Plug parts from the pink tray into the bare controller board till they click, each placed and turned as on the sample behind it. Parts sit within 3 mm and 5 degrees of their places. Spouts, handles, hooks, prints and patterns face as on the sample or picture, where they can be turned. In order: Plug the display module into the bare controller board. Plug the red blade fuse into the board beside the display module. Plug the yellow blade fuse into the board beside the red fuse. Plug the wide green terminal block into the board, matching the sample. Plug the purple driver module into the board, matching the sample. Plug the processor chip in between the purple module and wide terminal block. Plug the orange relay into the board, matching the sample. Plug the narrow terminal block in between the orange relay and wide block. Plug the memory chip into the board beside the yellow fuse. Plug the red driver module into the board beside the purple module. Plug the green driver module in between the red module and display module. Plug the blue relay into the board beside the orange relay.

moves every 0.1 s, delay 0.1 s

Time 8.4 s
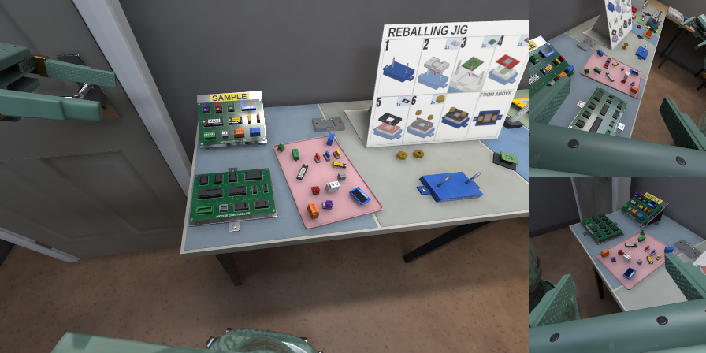C552 R589546286417539540534477591110e626579217 L447538313588536530538484409110e362555246

hold
R500497499e501495497 L500497499
R500490498e503485492 L500490498e501494500
R500482497501500500500e504475489 L500481497501500500500e501485499
R500475498e504469490 L499474498e500477499
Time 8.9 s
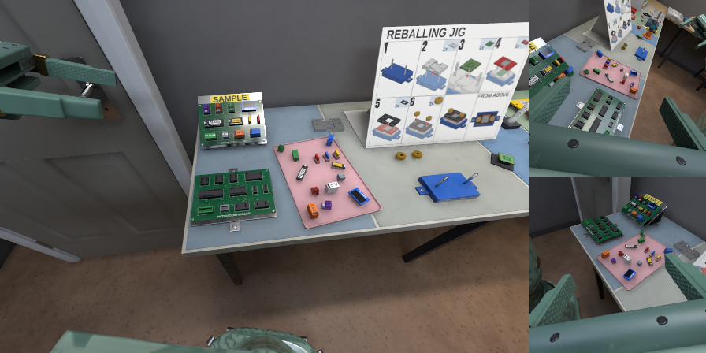C552 R590546287417539540534477591110e627579216 L447538313588536530538484409110e363557247

R500472499e505466492 L499471499e499470498
R500475500e504469493 L500475500e499470497
R500479500e502473494 L500480500e499473496
R500479500e502473494 L500479500e499473496
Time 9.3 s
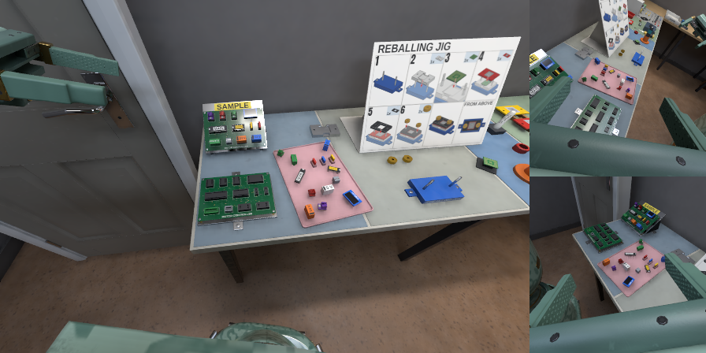C552 R590544292417539540534477591110e629575218 L448536318588536530537485409110e363554251

R500479500e502472494 L500479500e499472496
R500482500e501474494 L500482501e499474496
R500487501e500477493 L500487502499500500500e500478496
R500494501499500500500e500485495
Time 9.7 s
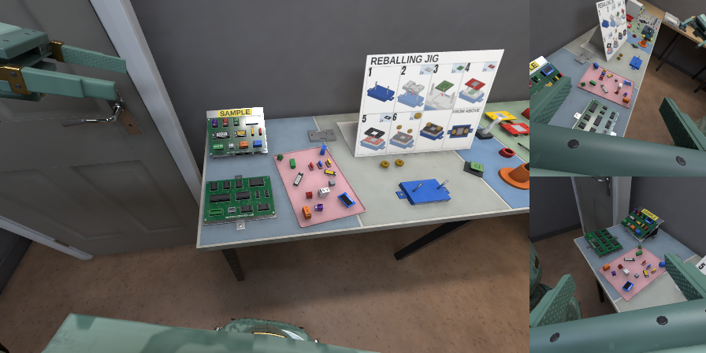C552 R590545296417539540533477591110e630573219 L448537322588536530537485409110e363552253

hold
hold
hold
hold
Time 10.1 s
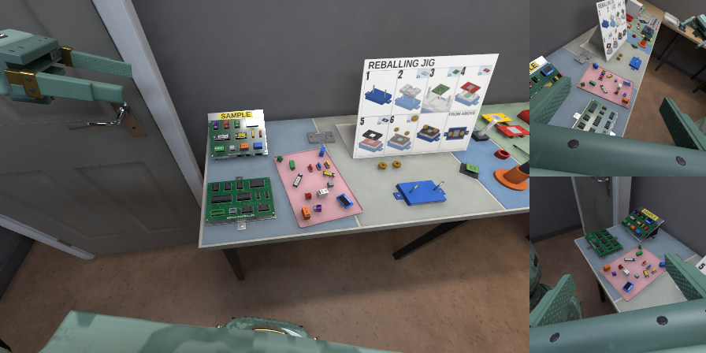C552 R591547297417539540534478591110e630571218 L448539323588536530537484409110e363551253

hold
L500499500 B499500507
B497501521
B495502538
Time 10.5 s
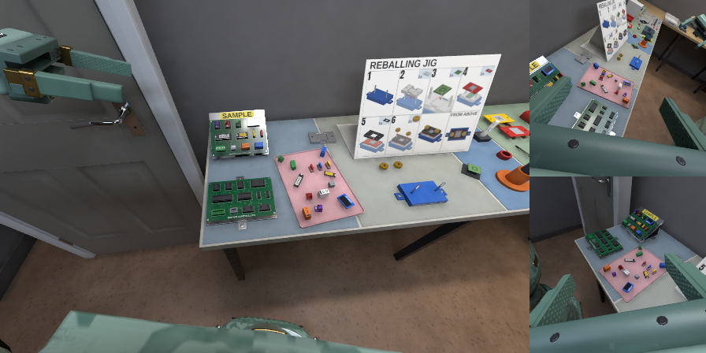C552 R591547297417539540534477591110e630571218 L448539323588536530537484409110e362551253

R498499499 B493503551
B492503561
B491503567
B491503570
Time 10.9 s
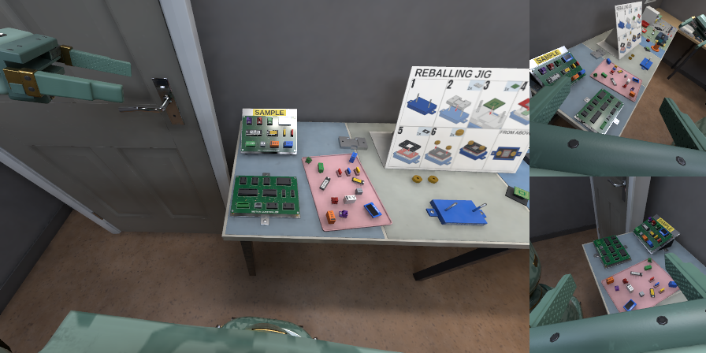C552 R591547297417539540534477591110e631571216 L448539323588536530537484409110e364551257

B491503569
B491503564
B492502554
B495502541
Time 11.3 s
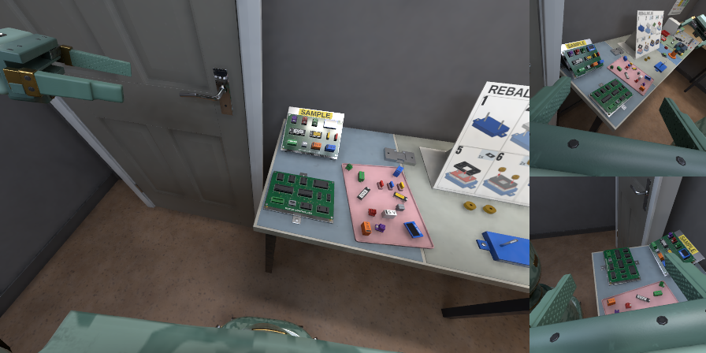C552 R591547297417540540533477591110e631571219 L448539323588536530537484409110e363551254

B497501526
hold
hold
hold
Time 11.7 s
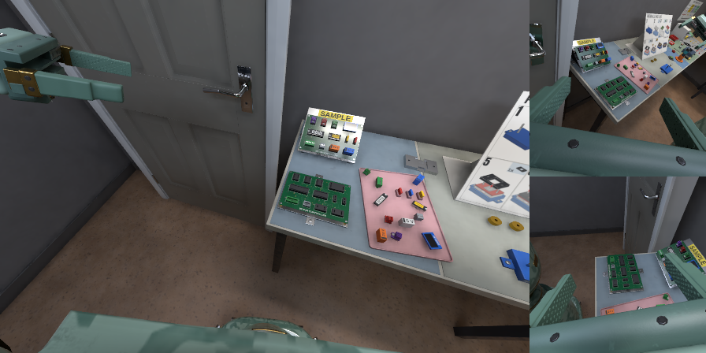C552 R591547297417540540534477591110e631571219 L448539323588536530537484409110e363551254

hold
hold
R498503501497501500460
R496508503493501500460
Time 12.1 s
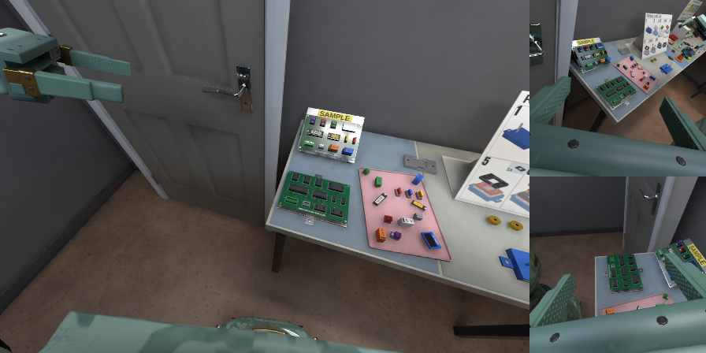C552 R591547297417540540534478591110e631571219 L448539323588536530537484409110e363551254

R492514506488502499460
R489519509482504498460
R486525513475507496469
R485529515471509495500
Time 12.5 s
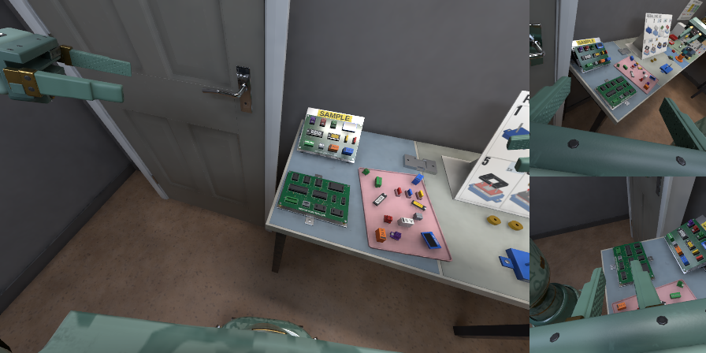C552 R587554301420549534538498593031e632567220 L448539323588536530537484409110e363551254

R489526513475510494500
R494521509480509494500e509437502
R497517507483509495500e503415503
R497517508484510495500
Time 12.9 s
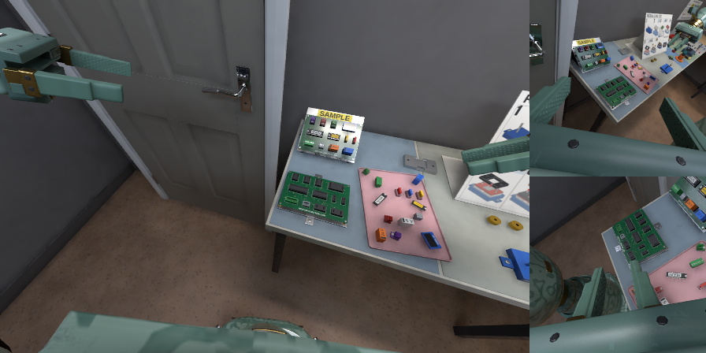C552 R582565306428566524550525583031e637546223 L448539323588536530538484409110e363551254

R497522513481513493500
R498533519475519489500
R499541524471524484500
R501543526472528482500
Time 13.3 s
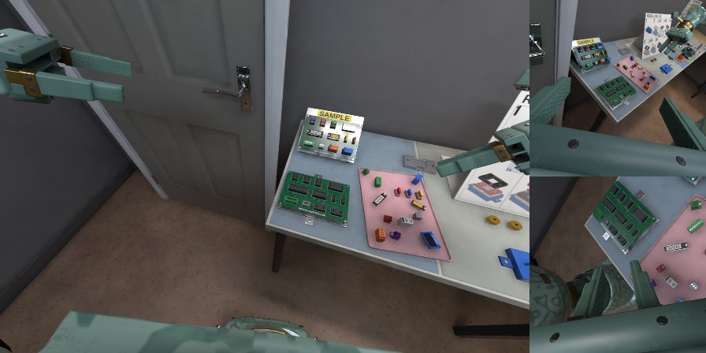C552 R581579314446583513575541552031e629510240 L448539323588536530538484409110e363551254

R503542528476530480500
R506541530481532479500e457483562
R507539532485532479500e462500556
R507536532490530480500e468512549
